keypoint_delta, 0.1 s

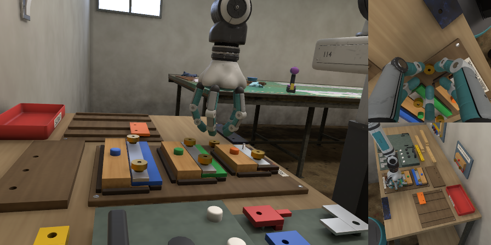R 87 147 602, -1 100 0, 22 0 -98, 40, tips 0 -28 147, 26 -9 147, 16 22 147, -17 23 146, -27 -9 147. Base. Camera 195, 2 23 97, 100 -8 0

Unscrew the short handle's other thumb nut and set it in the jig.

R502485495518501490485501512t500503499i494502497m496495498r502496498l505502498 B500500500
